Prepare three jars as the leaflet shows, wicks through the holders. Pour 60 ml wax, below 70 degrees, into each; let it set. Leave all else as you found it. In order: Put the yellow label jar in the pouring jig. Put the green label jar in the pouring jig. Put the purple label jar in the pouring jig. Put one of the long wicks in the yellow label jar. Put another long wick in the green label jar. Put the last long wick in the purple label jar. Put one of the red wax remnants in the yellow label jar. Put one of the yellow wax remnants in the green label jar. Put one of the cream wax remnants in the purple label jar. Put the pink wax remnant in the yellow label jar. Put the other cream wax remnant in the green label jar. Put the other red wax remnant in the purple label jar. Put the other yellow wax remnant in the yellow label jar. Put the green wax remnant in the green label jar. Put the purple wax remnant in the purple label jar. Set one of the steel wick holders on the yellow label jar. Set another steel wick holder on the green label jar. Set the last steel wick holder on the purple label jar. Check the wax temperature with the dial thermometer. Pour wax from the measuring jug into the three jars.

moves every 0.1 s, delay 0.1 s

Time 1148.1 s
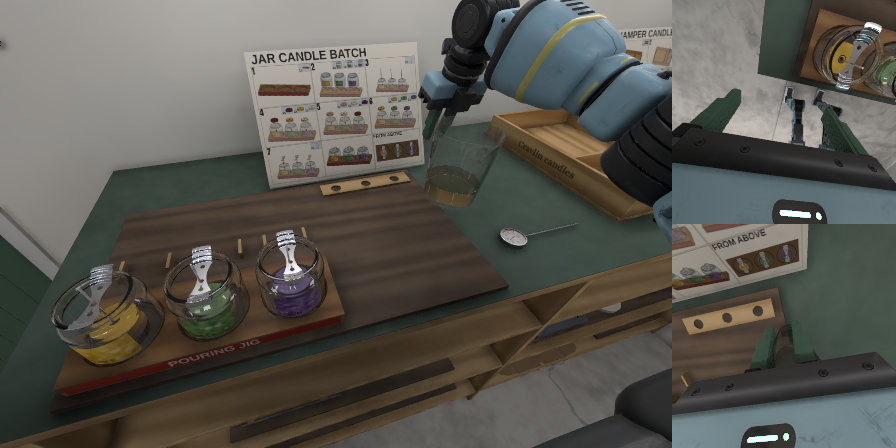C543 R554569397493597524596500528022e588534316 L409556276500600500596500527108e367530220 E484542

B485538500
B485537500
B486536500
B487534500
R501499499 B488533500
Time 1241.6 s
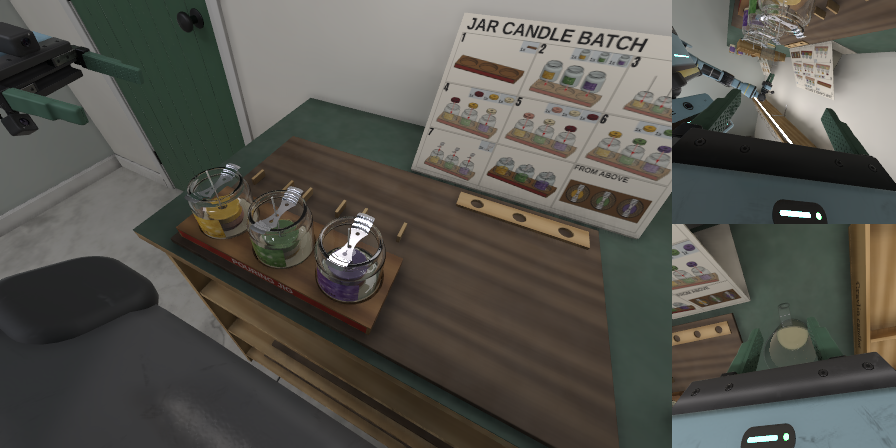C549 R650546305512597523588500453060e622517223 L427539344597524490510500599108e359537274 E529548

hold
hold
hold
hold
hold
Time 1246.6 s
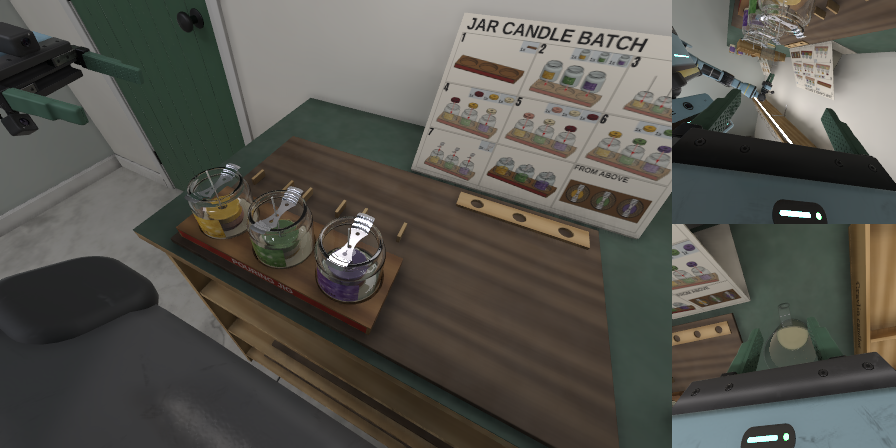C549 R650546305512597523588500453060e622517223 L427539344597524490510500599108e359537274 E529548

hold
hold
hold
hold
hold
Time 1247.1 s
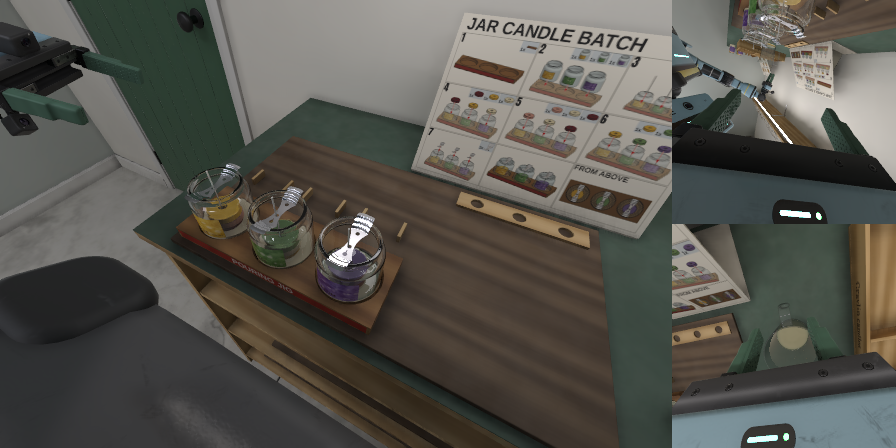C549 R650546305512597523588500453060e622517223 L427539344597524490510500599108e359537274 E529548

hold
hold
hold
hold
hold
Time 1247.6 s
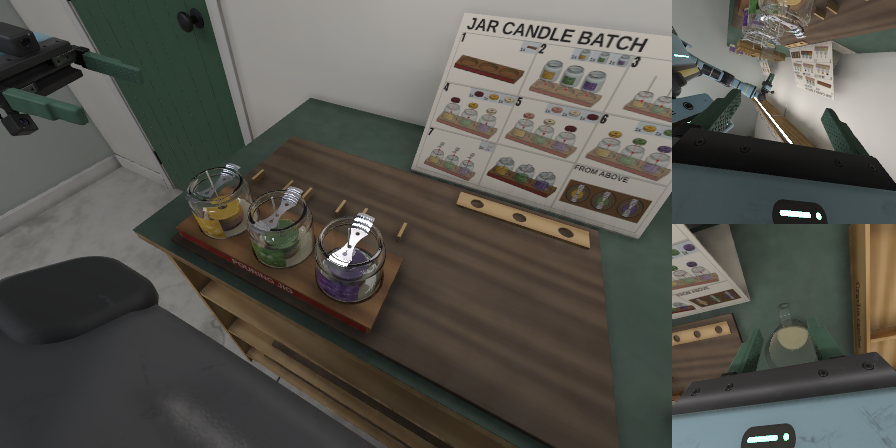C549 R650546305512597523588500453060e622517223 L427539344597524490510500599108e359537274 E529548

hold
hold
hold
hold
hold
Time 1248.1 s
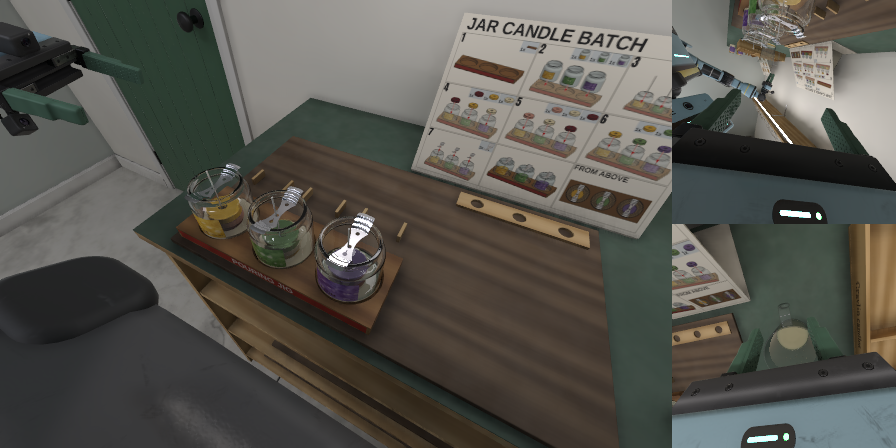C549 R650546305512597523588500453060e622517223 L427539344597524490510500599108e359537274 E529548

hold
hold
hold
hold
hold
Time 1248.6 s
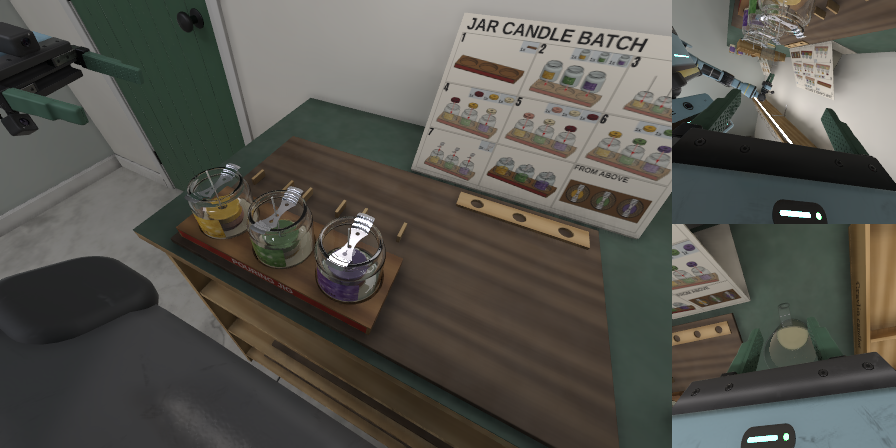C549 R650546305512597523588500453060e622517223 L427539344597524490510500599108e359537274 E529548

hold
hold
hold
hold
hold
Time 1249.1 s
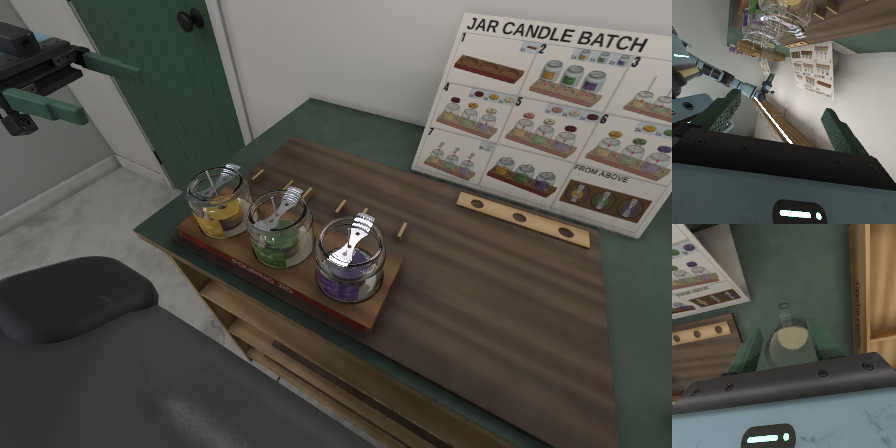C549 R650546305512597523588500453060e622517223 L427539344597524490510500599108e359537274 E529548

hold
hold
hold
hold
hold
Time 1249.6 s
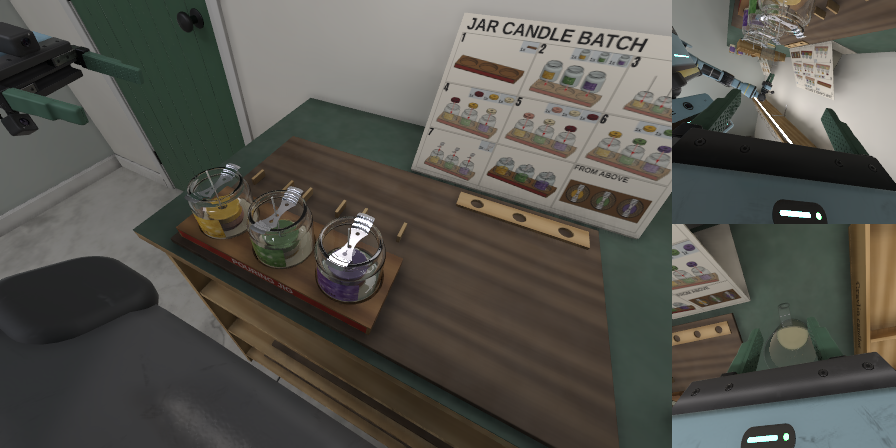C549 R650546305512597523588500453060e622517223 L427539344597524490510500599108e359537274 E529548

hold
hold
hold
hold
hold
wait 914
done
